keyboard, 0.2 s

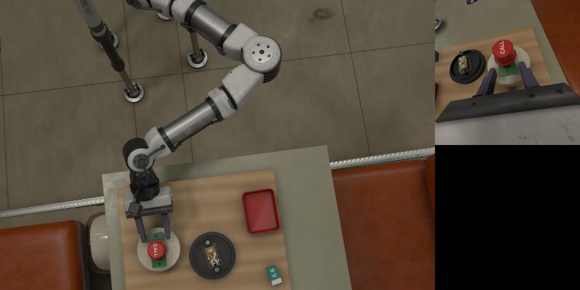R -157 1194 -14, 12 58 -81, -99 0 -14, 49. Camera 2121, 0 98 18, 100 0 0

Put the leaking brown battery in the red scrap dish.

> d1 r18 s1
